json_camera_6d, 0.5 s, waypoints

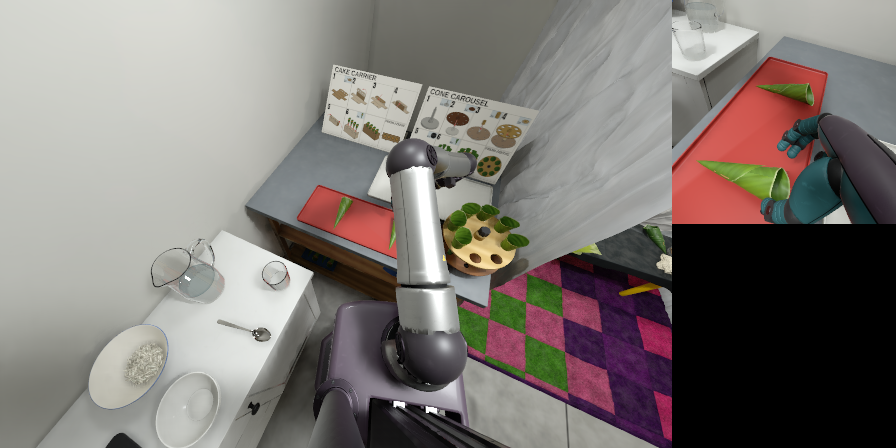R 253 -48 830, -19 83 53, -91 -34 22, 55, tips 15 11 124, 24 82 125, 6 82 125, -10 40 66, -22 39 60. Base. Head 8 58. Camera 760, 0 -53 -85
{"arm": {"position": [0.253, -0.048, 0.830], "rotation": [-0.360, 0.441, -0.822, -0.914, -0.344, 0.216], "gripper": 0.055, "thumb": [0.015, 0.011, 0.124], "index": [0.024, 0.082, 0.125], "middle": [0.006, 0.082, 0.125], "ring": [-0.010, 0.040, 0.066], "little": [-0.022, 0.039, 0.060]}, "base": [0.000, 0.000, 0.000], "head": [0.141, 1.012]}

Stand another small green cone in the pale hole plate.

{"arm": {"position": [0.249, -0.019, 0.861], "rotation": [-0.373, 0.435, -0.820, -0.907, -0.356, 0.224], "gripper": 0.047, "thumb": [0.015, 0.017, 0.124], "index": [0.024, 0.076, 0.125], "middle": [0.007, 0.076, 0.125], "ring": [-0.010, 0.040, 0.065], "little": [-0.021, 0.039, 0.060]}, "base": [0.000, 0.000, 0.000], "head": [0.140, 1.012]}
